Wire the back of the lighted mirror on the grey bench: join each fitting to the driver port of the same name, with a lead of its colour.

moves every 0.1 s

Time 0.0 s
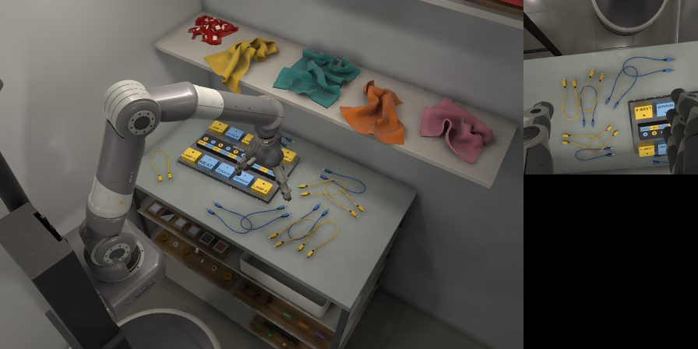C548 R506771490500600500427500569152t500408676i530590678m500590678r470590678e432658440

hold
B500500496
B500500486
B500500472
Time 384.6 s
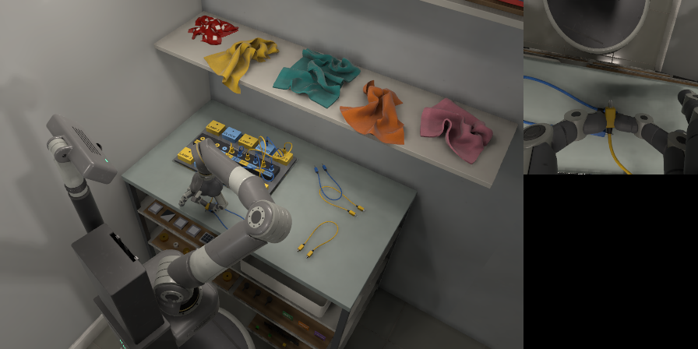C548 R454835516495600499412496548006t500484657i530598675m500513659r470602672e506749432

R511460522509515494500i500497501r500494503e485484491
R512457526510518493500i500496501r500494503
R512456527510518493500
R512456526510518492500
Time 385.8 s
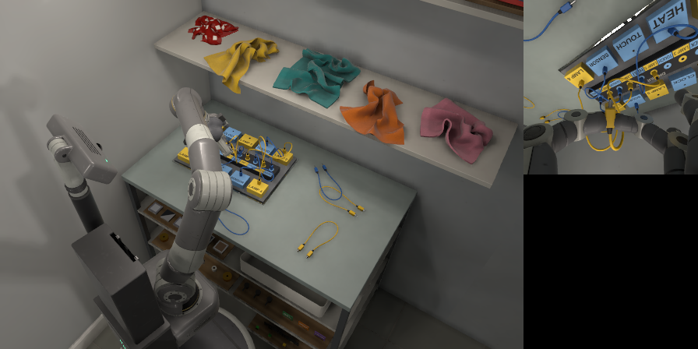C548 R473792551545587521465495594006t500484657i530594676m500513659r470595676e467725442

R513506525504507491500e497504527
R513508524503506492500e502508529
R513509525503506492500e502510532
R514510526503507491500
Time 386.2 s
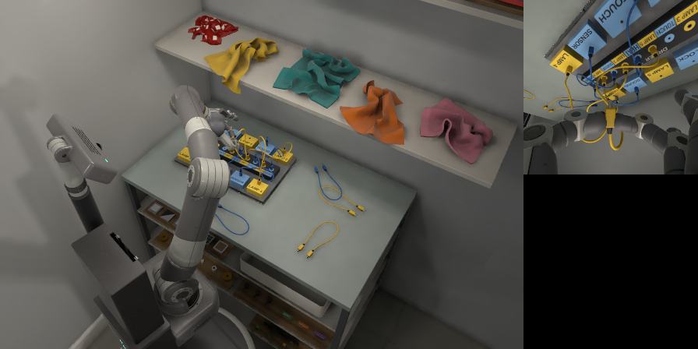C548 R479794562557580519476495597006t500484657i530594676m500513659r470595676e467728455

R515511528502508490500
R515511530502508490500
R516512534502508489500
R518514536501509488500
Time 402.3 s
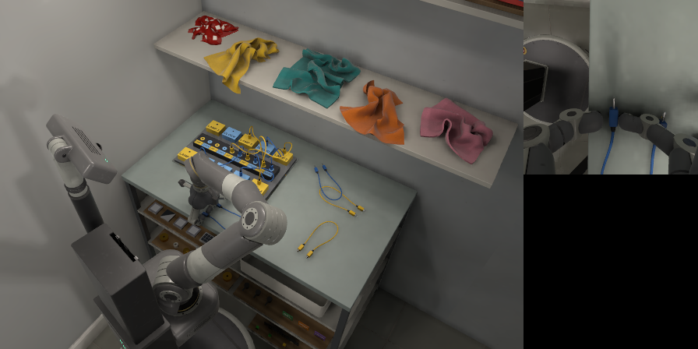C548 R450844510498600503556499583016t500479657i530625657m500518660r470623658e503746429

R504502503t500504500m500495500
Rt500503501m500495501
R501502501t500503501m500496501
Rt500498501m500499501
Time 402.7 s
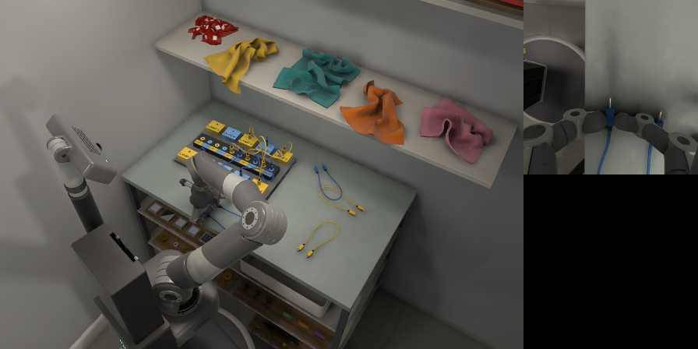C548 R451844511498600503555499583008t500482658i530625657m500514660r470623658e503746429

R500503500t500503498i500497503m500493496r500499500
Rt500508495i500493506m500485491r500496503
Rt500512493i500493506m500480487r500493506
Ri500492506m500482489r500492506
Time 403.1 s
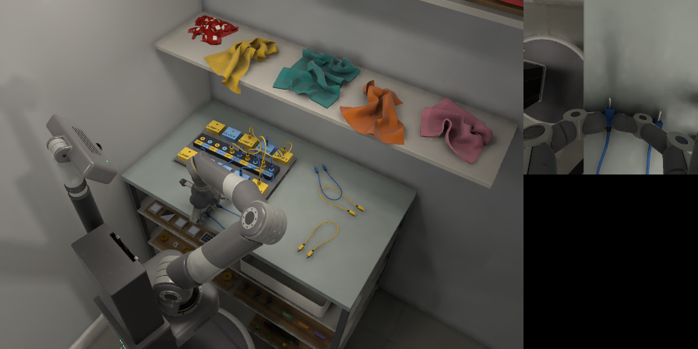C548 R451845511498600503555498583005t500483656i530619662m500511658r470620662e503746429

Rt500513494i500492506m500481489r500491507
Ri500492506r500490507
Ri500492506r500492506
Ri500492505m500480488r500492506
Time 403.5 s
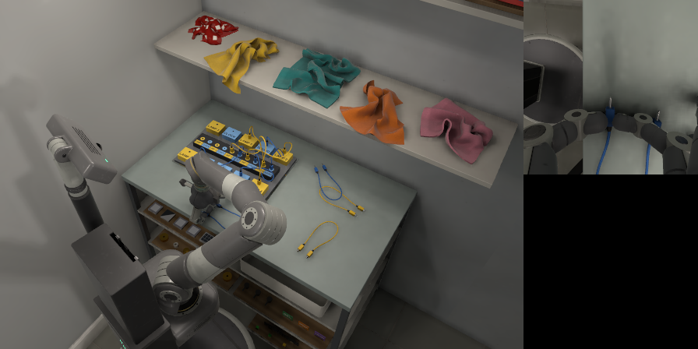C548 R451845511499600504555497583005t500484656i530615665m500512659r470617663e503746429

R499499498i500492505r500492506
R500495500
R500489503498496501500i500492505r500492506
R500483507498490500500i500492505r500493505
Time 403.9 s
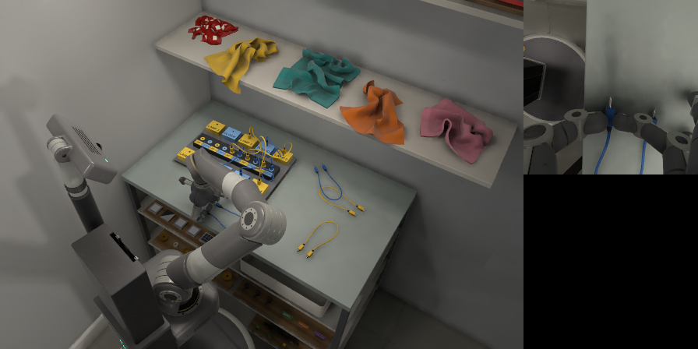C548 R452842511498600503553498585005t500484656i530608669m500512659r470611668e503745428

R499478513499481499500i500492505
R497476518500474498500i500492504r500499501
R496476520500469498500e498500517
R496475520500467498500e499501518
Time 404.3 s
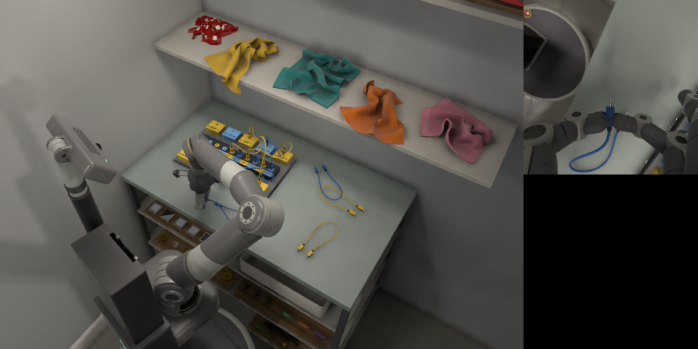C548 R450830519500600502512498599005t500484656i530598675m500512659r470606671e502745434

R497475521501466498500i500496502
R497475522502466497500
R496475521502466497500
R495476521502466498500
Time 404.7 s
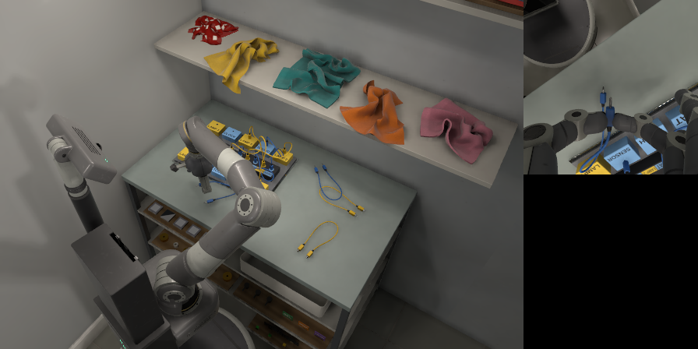C548 R449820528501600505467496594005t500484656i530595676m500512659r470606672e500744440

R492483524502470498500e496501521
R487491528502475498500e493502528
R480501533502481497500e487501535
R475509537502486496500e482501541
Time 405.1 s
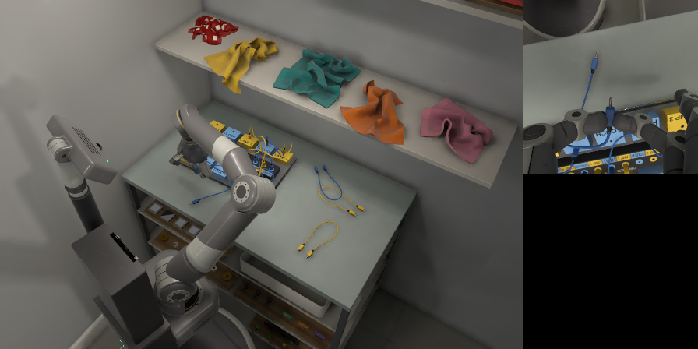C548 R442816542503600508431496572005t500484656i530594677m500512659r470606672e496744453

R472515540502489496500e480503545
R470518541503490496500e479506545
R470518540503491497500e478509543
R470518539503491497500e477512541
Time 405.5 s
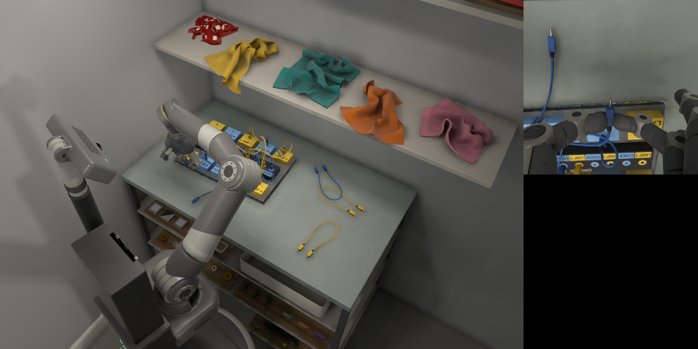C548 R430824561507599511421499561005t500484656i530594677m500512659r470606672e487747473

R475519537503492497500e480514536
R480520532503493498500e484514530
R488517522503495499500e491512520
R494513513
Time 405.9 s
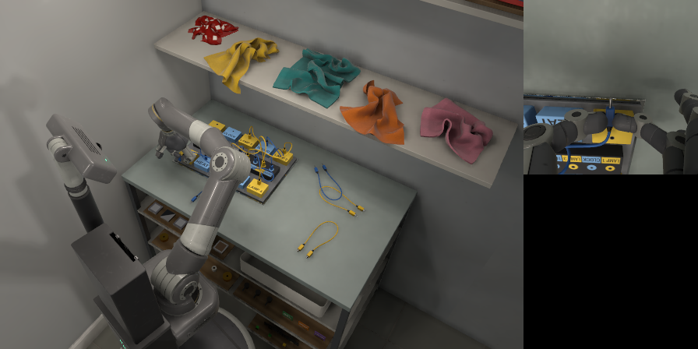C548 R422832573509599514415501553005t500484656i530594677m500512659r470606672e479753487

R498507505501499500500
R500502501
R500500500501500500500
hold
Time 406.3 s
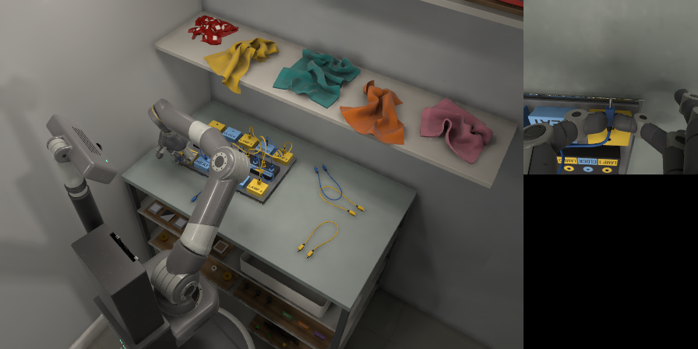C548 R422833574509598515415500553005t500484656i530594677m500512659r470606672e478754489

hold
R501505501498500502500
R502509502496500503500
R501509502496500502500
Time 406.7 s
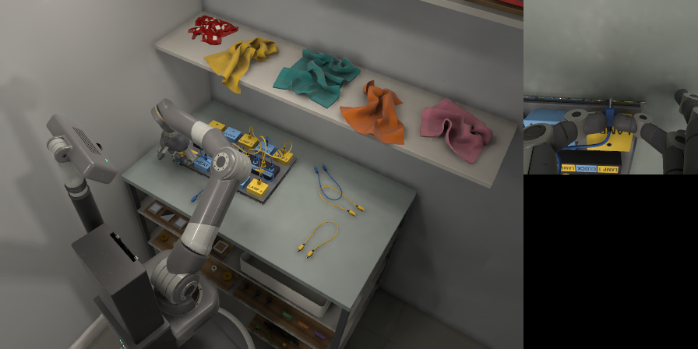C548 R423836575507599511415500553005t500484656i530594677m500512659r470606672e479756490

R500506500
R500505499
R501506500
hold
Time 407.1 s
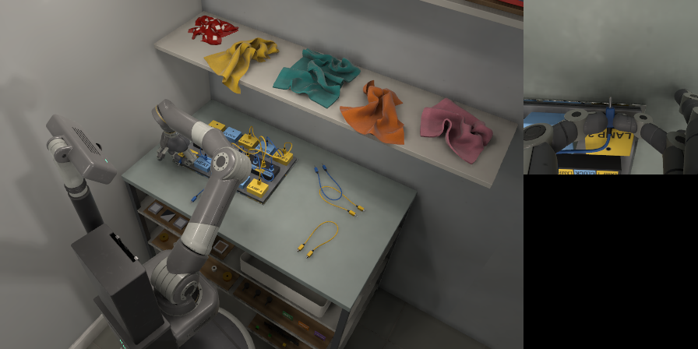C548 R422837574507599511415500553005t500484656i530594677m500512659r470606672e479756491

hold
hold
R501504501
R502506502
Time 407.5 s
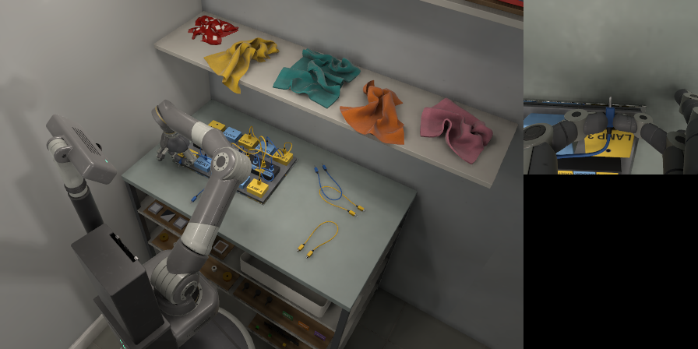C548 R422837574507599511415500553005t500484656i530594677m500512659r470606672e479756491

R502508502
R502507502
hold
hold
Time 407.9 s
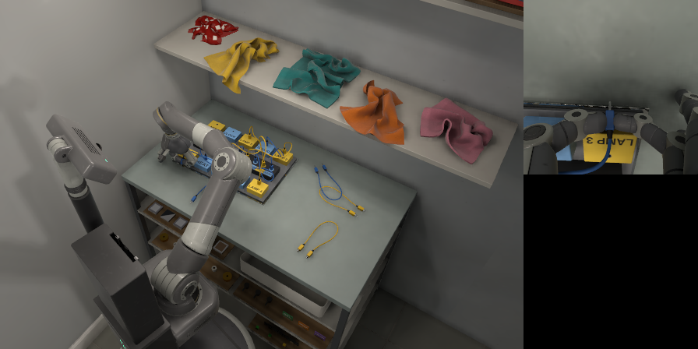C548 R423839575506599510415500553005t500484656i530594677m500512659r470606672e480758491

hold
hold
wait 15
Ri500513493m500479487r500505496
hold
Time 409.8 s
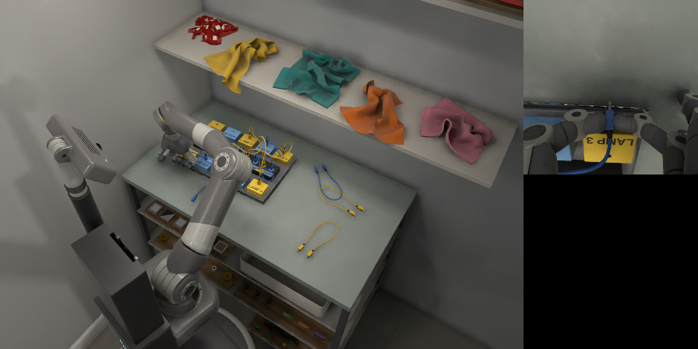C548 R423840575506599510415500553005t500484656i530600674m500512659r470606671e480758491

Ri500513492
Ri500513492
Ri500513491r500505497
Ri500512491
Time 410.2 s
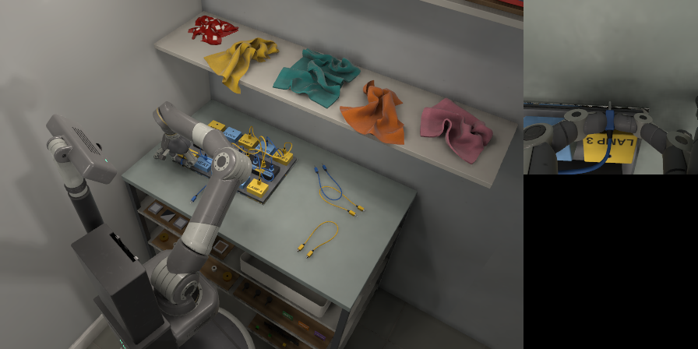C548 R423840575507599510415500553005t500484656i530615665m500512659r470606672e480758491

Ri500510491
Ri500507494r500505496
hold
hold
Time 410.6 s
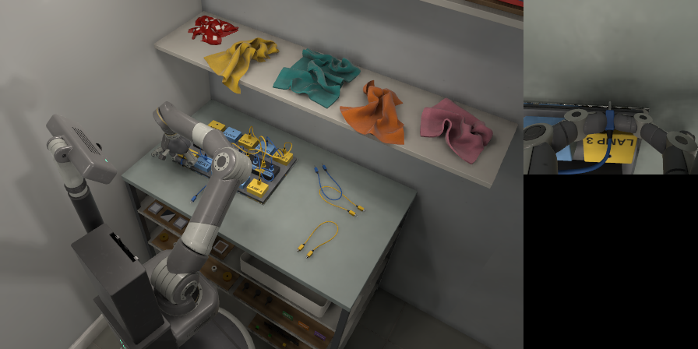C548 R423840575507599510415500553005t500484656i530625656m500512659r470608670e480758491

hold
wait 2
R500497500
R499494498
R500488494501500500500
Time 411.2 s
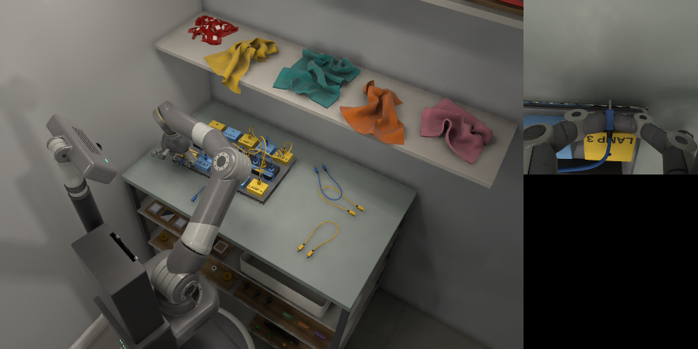C548 R423839575507599510415500553005t500484657i530625656m500512659r470607671e479757491

R502483490503500500500e506490487
R509477485506500498500e511485477
R516473481508500497500
R522471476511500497500
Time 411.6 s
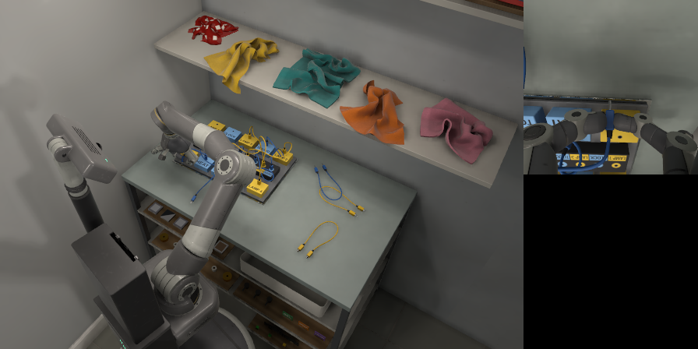C548 R426829569509598519415498553005t500484657i530625656m500512659r470607671e483750481

R526470475513501496500e521481451
R528471476513501495500e521487452
R529474479513501495500e518489452
R532483485514501494500e516493455
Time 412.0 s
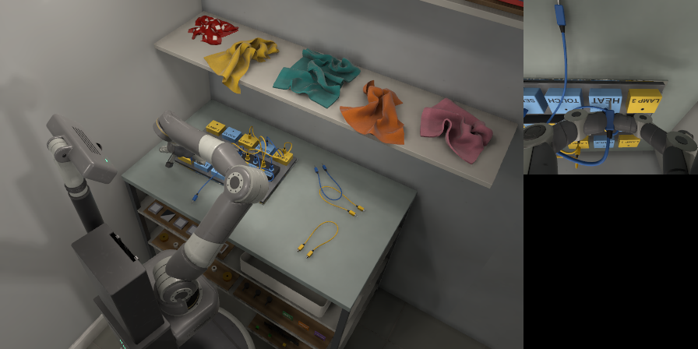C548 R438816558516591539415493552005t500484657i530625656m500512659r470607671e492743458

R536493493515502493500
R539506503515502492500
R540515509516502491500
R537521512515502492500e509505489
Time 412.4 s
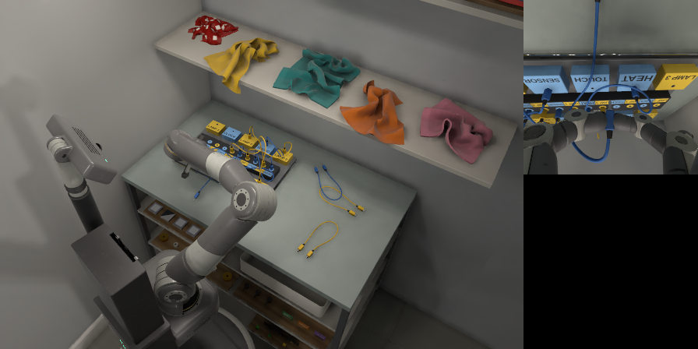C548 R453816558526579556416491553005t500484657i530625656m500512659r470607671e497742444

R531524512512501494500
R522521510508500496500
R512516507504500497500
R505509504
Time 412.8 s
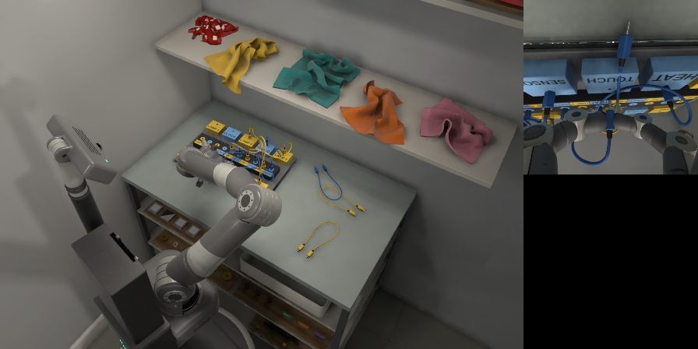C548 R466825563533567567415489552005t500484657i530625656m500512659r470607671e500745444

hold
R500500500
hold
hold
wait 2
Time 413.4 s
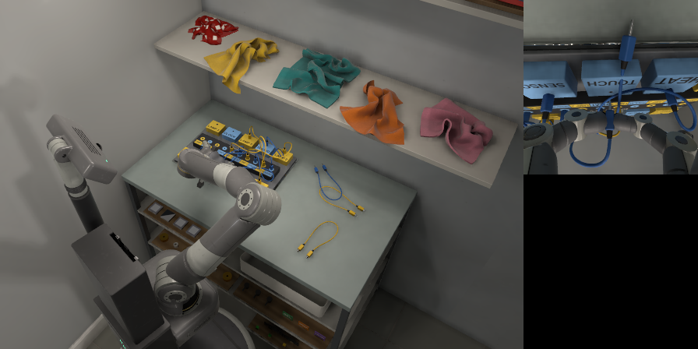C548 R466826563533566567415490552005t500484657i530625656m500512659r470607671e500745444

R500503501500500499500
R499505502499500498500
R499506502
R500506502499500499500
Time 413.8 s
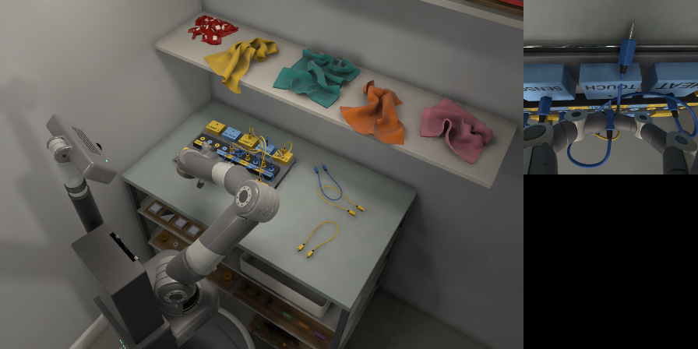C548 R466828564535566566415492552005t500484657i530625656m500512659r470607671e499745446

R500504501
hold
hold
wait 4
R501501500
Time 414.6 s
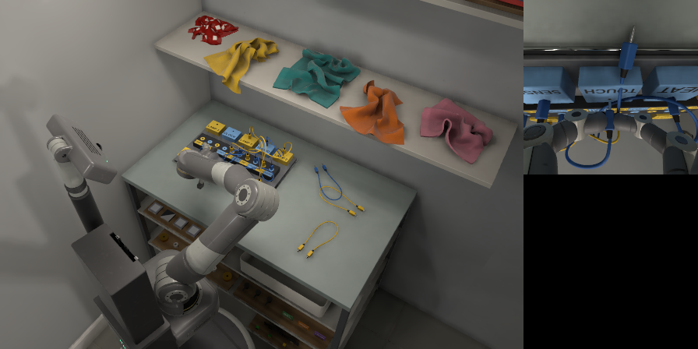C548 R466829564535567566415493552005t500484657i530625656m500512659r470607671e499745447

hold
R500502500
R500502500
R500502500
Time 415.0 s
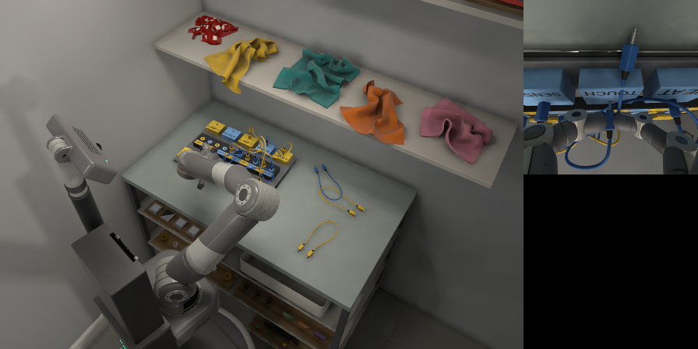C548 R466830564535567566415493552005t500484657i530625656m500512659r470607671e499745448

R500502500
hold
hold
R500502501
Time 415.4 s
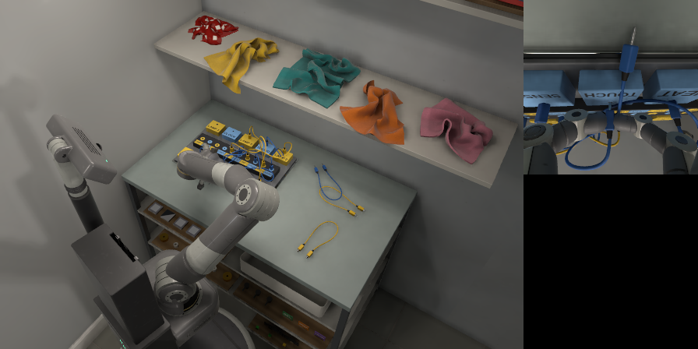C548 R466830564535567566415493552005t500484657i530625656m500512659r470607671e499745448

R500503501
R500504500
R500505500
hold
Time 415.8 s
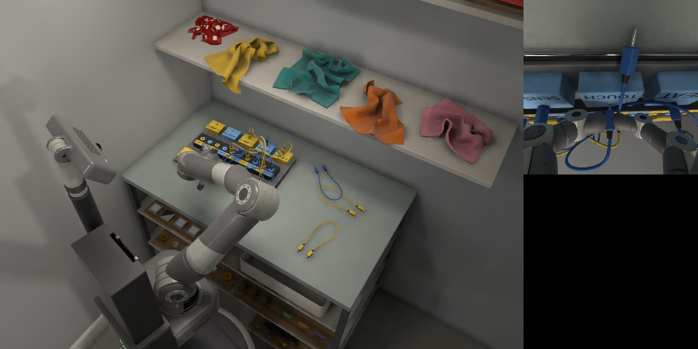C548 R466831564535567566415493552005t500484657i530625656m500512659r470607671e499745448

hold
hold
hold
hold
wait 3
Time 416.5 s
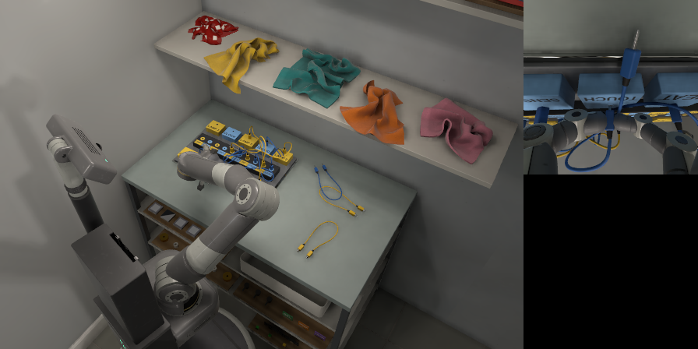C548 R466832564535567566415493552005t500484657i530625656m500512659r470607671e499745449

R500501500t500496501m500500499r500517487
R500500500t500495502m500508502r500518486
Rm500509502r500518485
R501500500499500500500m500508501r500512489
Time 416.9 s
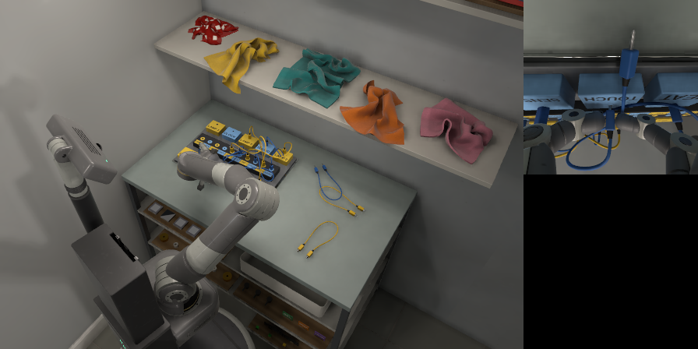C548 R466832564535567566415493552011t500481657i530625656m500515660r470620661e499745448

R500497501493500504500t500499500m500502500r500510489
R500494501485499508500t500501500m500498500r500508491e508507500
R500492501479498512500t500501500r500503497e510511506
R500491501477498514500m500498500r500498502e508512513
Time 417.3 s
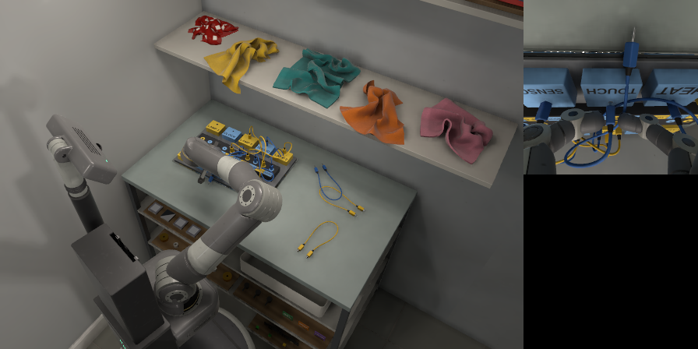C548 R466830564526582551415494553015t500480658i530625656m500518660r470628654e501748449

R499491501478498514500r500497503e505512518
R499493501481499512500e502510520
R499496500489499507500
R499499500
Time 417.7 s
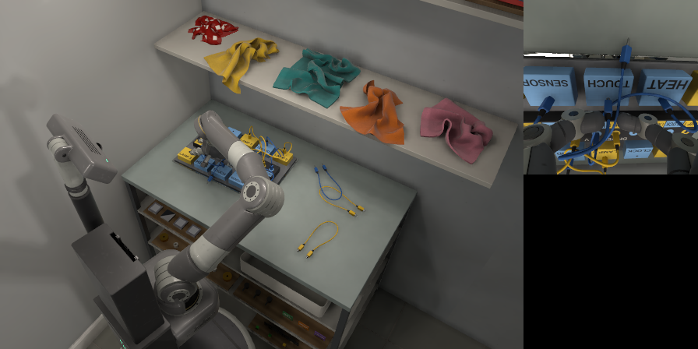C548 R465827564510595529415493552014t500480658i530625656m500518660r470625657e503752456

hold
hold
hold
hold
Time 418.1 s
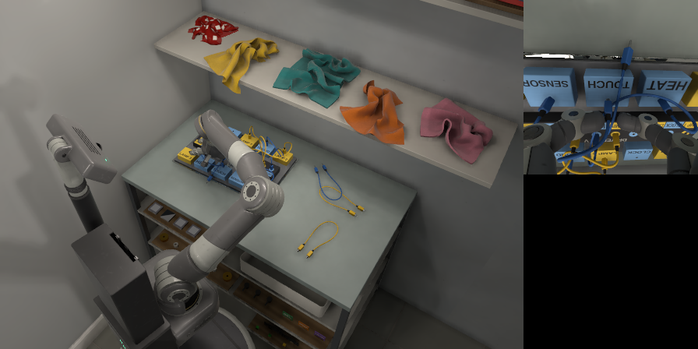C548 R465827564509595529415493552014t500480658i530625656m500518660r470625657e503752456

hold
Rt500504500m500495500
R501501499t500505500
Rm500495500
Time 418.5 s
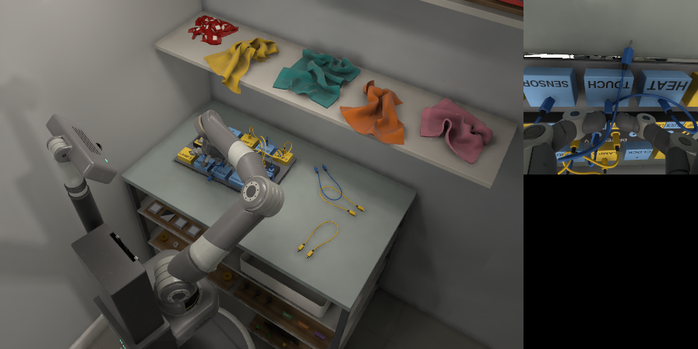C548 R465827564510595529415493552009t500483658i530625656m500515660r470625657e503752456

Rt500504500m500495500
Rt500504500m500495500
Rt500502498i500499501m500494497
Rt500510493i500494505m500483489r500496503
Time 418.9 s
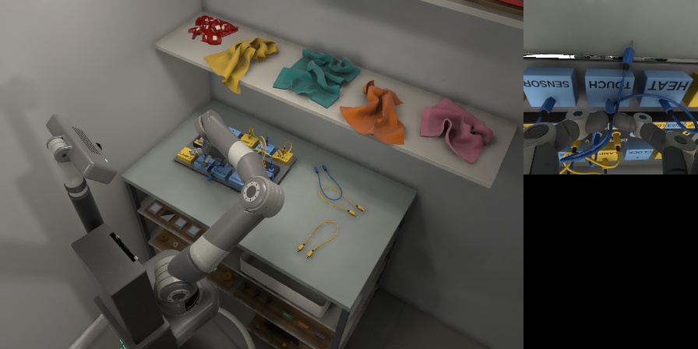C548 R466827564510595529415493552004t500485659i530625656m500512661r470625657e503752456

R499501501t500518488i500493506m500473480r500493506
R499503501t500520486i500493506m500470477r500493506
R500506501i500492506r500492506
R500508501i500492506m500469477r500492506
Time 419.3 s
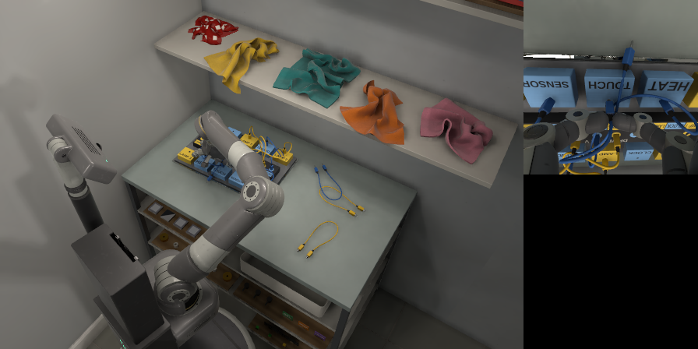C548 R466828564510595529415493552004t500485658i530617663m500512660r470617663e503752456

R500510502i500492506r500492506
R500512502i500492505r500492505
R500515502i500492505r500492505
R500514502i500492505r500493504
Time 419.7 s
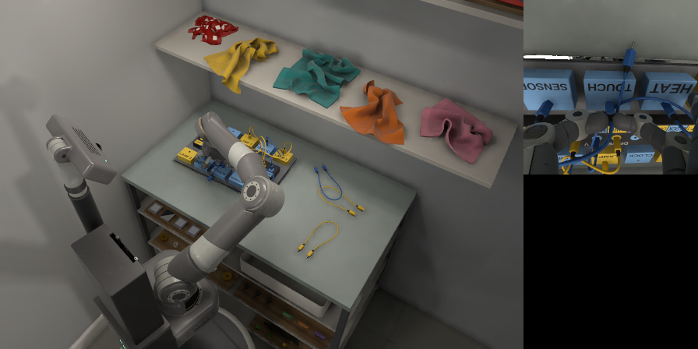C548 R466829564510595529415493552004t500485658i530607670m500512660r470607670e503752457

R501516502i500492505m500469478r500493504
R501516502
Rt500520488r500495502
hold
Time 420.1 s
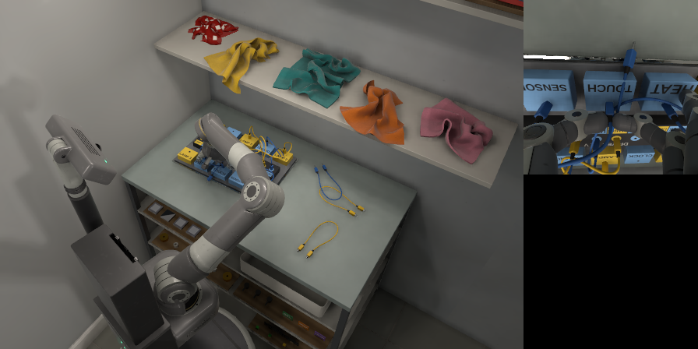C548 R466830564510595529415493552004t500484657i530599675m500512659r470598675e503752457

Rr500497501
R500514502r500496502
R500507501
R500501500
R500500500
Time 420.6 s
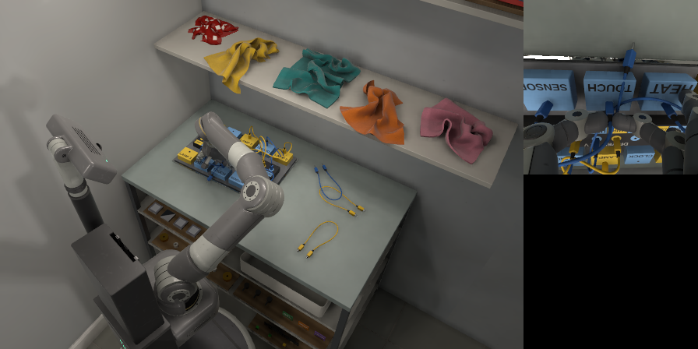C548 R466829564510595529415493552004t500484658i530599675m500511660r470595676e503752456

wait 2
R500500500m500470478
R500498500t500514491i500506496m500478485r500508496
R500495499501501501500t500502497i500518489m500495495r500517491
R500489498503501502500t500494500i500518488m500507499r500528482e506502492
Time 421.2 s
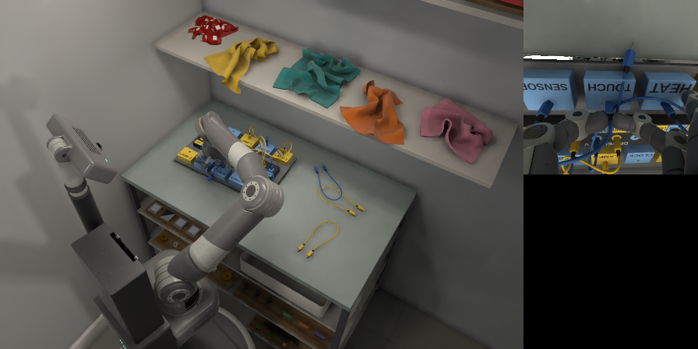C548 R466829564509595529415492553003t500485658i530606671m500511661r470602673e503752456

R498479495505500504500t500492500i500515490m500510499
R496474491505501506500t500492500m500512501r500512491
R489477484505503505500t500496500i500507494m500506501r500505495
R483486478505505503500t500499500m500501501
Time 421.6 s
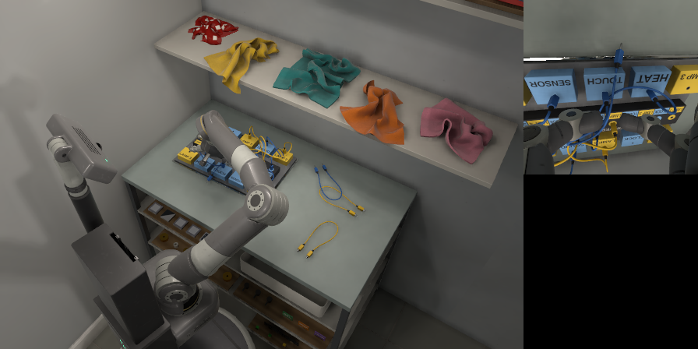C548 R463819560504593536417482554021t500477658i530618663m500521660r470623659e505751447

R479500477504507501500i500505496e499495484
R478515480502509499500m500499500e494494496
R481527490500509497500i500505496e489492509
R485532498499507496500i500505496
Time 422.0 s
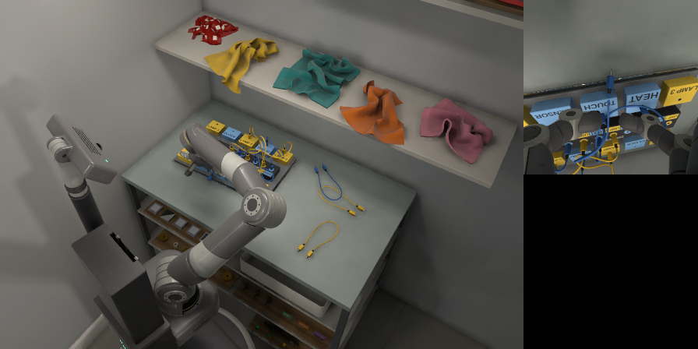C548 R454824552510591539425481563020t500477658i530621660m500520660r470624657e503748444

R491528502499505497500
R495519502499503499500
R498509501
R499503501500500500500i500502498
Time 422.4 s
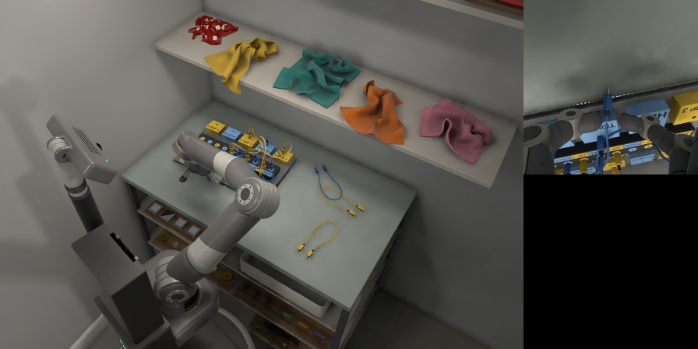C548 R451833553515592537428484567020t500477658i530623659m500520660r470625657e499746451

hold
hold
R502506501495496508500
R502513503491492515500i500503497
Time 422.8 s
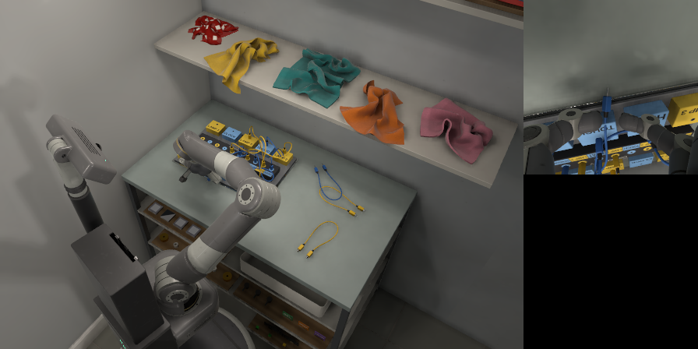C548 R451834553510593535427483566020t500477658i530623659m500520660r470625657e502749451

R504517504490491516500
R502517504491491514500e524535511
R502514503495495508500e515524509
R502510502498499503500
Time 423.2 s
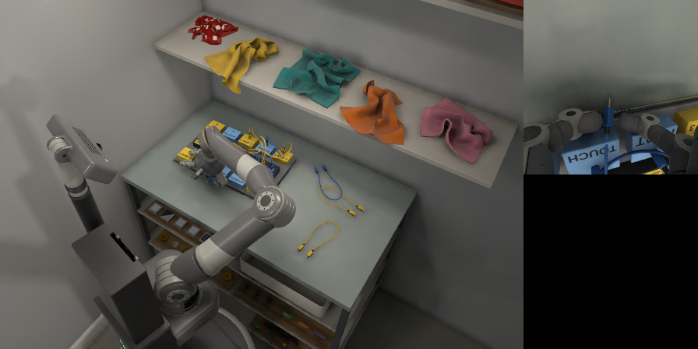C548 R452840554488596524424476560020t500477658i530622659m500520660r470625657e512762455

R500505500
hold
hold
hold
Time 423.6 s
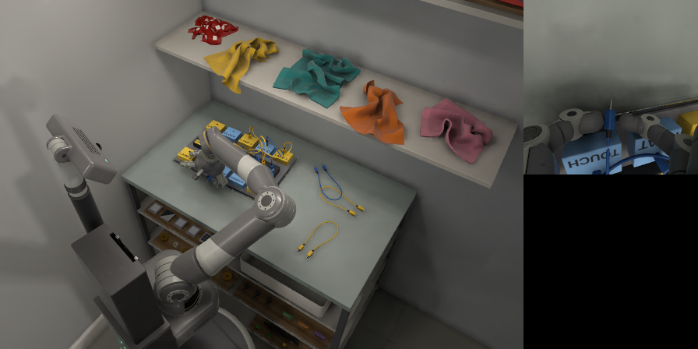C548 R452842554487597523424476560018t500479657i530622659m500520660r470625657e512763455

R500501500500500499500t500503501i500502498m500495500
R500500500499500498500
Rt500503501m500495500
Rt500500501m500498500
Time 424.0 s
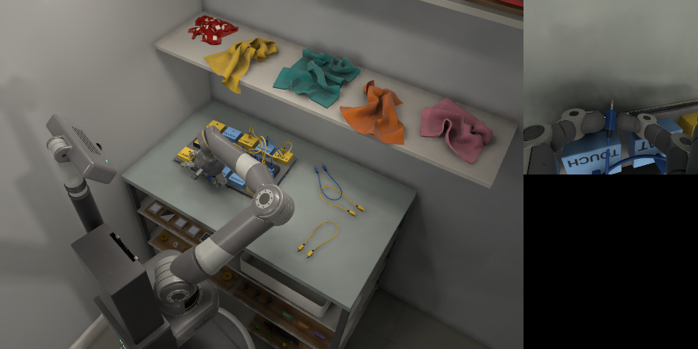C548 R452842554489597522423478560012t500481658i530621660m500517661r470625657e511762456

Rt500500499m500497498r500499502
Rt500502498i500499501m500494496r500495504
Ri500494505r500493506
Rt500503499i500491507m500494498r500492506
